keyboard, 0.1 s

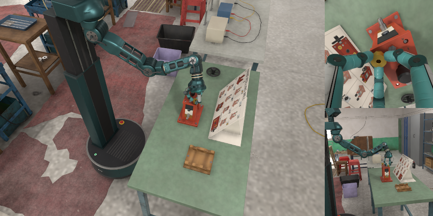R 167 1029 967, 0 100 0, -22 0 98, 21, tips 0 -20 150, 16 9 150, -15 9 150. Base. Camera 1233, -2 75 66, 100 2 0

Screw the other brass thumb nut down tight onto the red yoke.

> e11 z5
